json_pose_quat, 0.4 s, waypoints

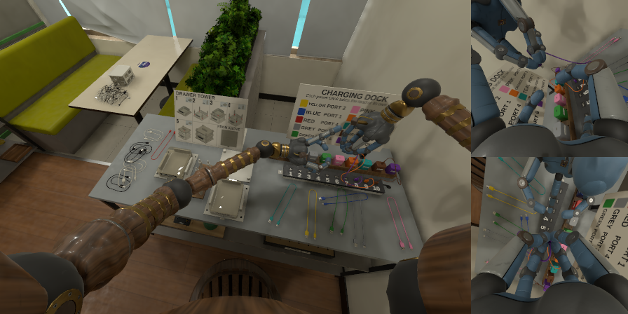R 590 -465 281, 4 29 -96, 79 -60 -15, 2, tips 0 -9 178, 11 1 179, -1 13 178, -15 -2 179. L 596 -412 232, -10 -100 0, -100 10 0, 40, tips 0 30 162, 156 0 147, 0 -30 163, -146 0 158. Base. Head 0 54. Camera 110 -5 886, 58 0 -81, 0 -100 0
{"right": {"position": [0.590, -0.465, 0.281], "rotation": [0.124, -0.889, -0.432, -0.080], "gripper": 0.002, "thumb": [0.000, -0.009, 0.178], "index": [0.011, 0.001, 0.179], "middle": [-0.001, 0.013, 0.178], "ring": [-0.015, -0.002, 0.179]}, "left": {"position": [0.596, -0.412, 0.232], "rotation": [0.523, 0.475, -0.524, 0.475], "gripper": 0.040, "thumb": [0.000, 0.030, 0.162], "index": [0.156, 0.000, 0.147], "middle": [0.000, -0.030, 0.163], "ring": [-0.146, 0.000, 0.158]}, "base": [0.000, 0.000, 0.000], "head": [-0.002, 0.942]}

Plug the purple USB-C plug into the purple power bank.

{"right": {"position": [0.609, -0.616, 0.239], "rotation": [0.043, -0.794, -0.602, -0.071], "gripper": 0.000, "thumb": [0.000, 0.001, 0.173], "index": [-0.006, 0.000, 0.169], "middle": [0.000, -0.001, 0.170], "ring": [0.002, 0.000, 0.169]}, "left": {"position": [0.566, -0.546, 0.235], "rotation": [0.525, 0.474, -0.525, 0.473], "thumb": [0.000, 0.030, 0.163], "index": [0.146, 0.000, 0.157], "ring": [-0.146, 0.000, 0.157]}, "head": [-0.001, 0.943]}
